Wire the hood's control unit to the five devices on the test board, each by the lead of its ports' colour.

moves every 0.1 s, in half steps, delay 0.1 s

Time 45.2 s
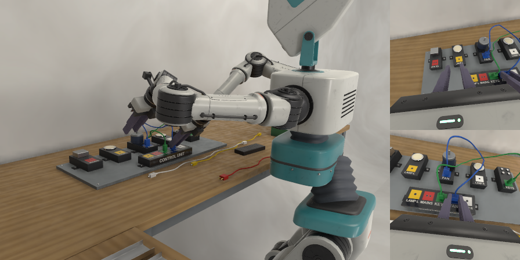C515 R476606589447571547566500575021e557524607 L439583554448572546566500575031e487539449

hold
hold
R500496500500500500510 L500500500500500500491
hold
hold
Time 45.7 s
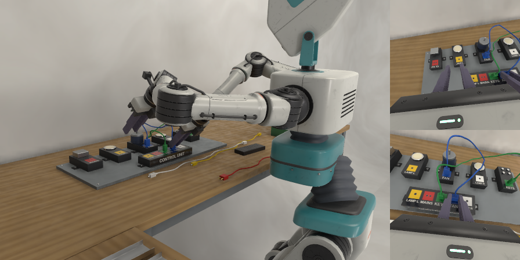C515 R476606589447571546566500575021e557524607 L439583554448572546566500575031e487539449

hold
hold
hold
R502502499
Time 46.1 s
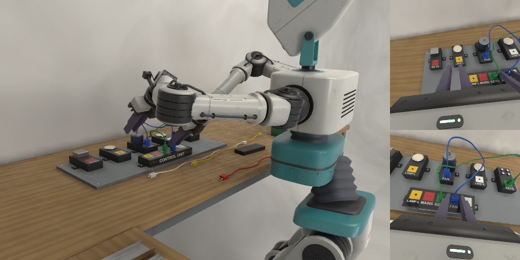C515 R476605589447571547566500575031e557523607 L439583554448572546566500575022e487539449

R506490495 L504496498496504500500
R513476490 L510492498488508499500
R523456487501498497500 L516486497481512498500
R534440488500494491500 L521482497476518496500
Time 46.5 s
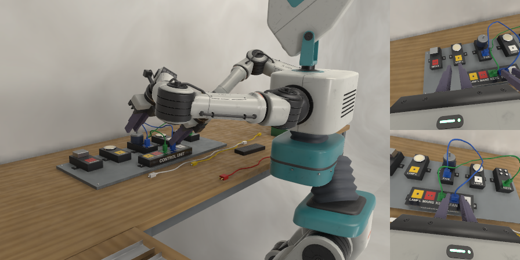C515 R479600587447571546565499576031e559519607 L441581554451576543570505571022e486537451

R547428496499488483500 L526478494470524496500
R557424509499482474491 L527478492463526497500
R565430525500476462500 L529480491461528496500
R570442540503470454500 L530482488459530497500
